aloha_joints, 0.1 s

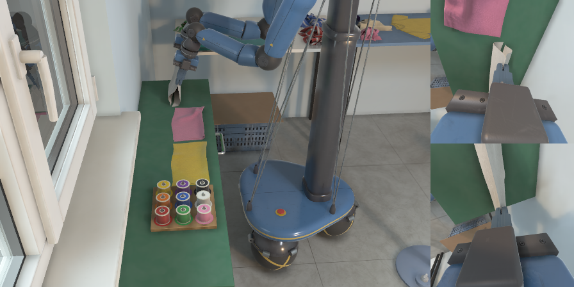R joints 3 1 106 1 -87 -92, 514 -236 852, 34 0 -94, 94 -1 34, 2. L joints -36 15 88 -11 -86 124, 516 -52 851, 34 -1 -94, 94 -2 34, 2. Torso joints 703. Base. Camera 499 1677 1682, -6 -83 -55, -100 8 0
[-0.637, 0.261, 1.535, -0.199, -1.506, 2.172, 0.02, 0.053, 0.018, 1.849, 0.013, -1.517, -1.609, 0.02, 0.703, 0.000, 0.000, 0.000]

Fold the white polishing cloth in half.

[-0.669, 0.196, 1.569, -0.242, -1.431, 2.213, 0.00, 0.059, -0.061, 1.881, 0.023, -1.407, -1.616, 0.00, 0.703, 0.000, 0.000, 0.000]
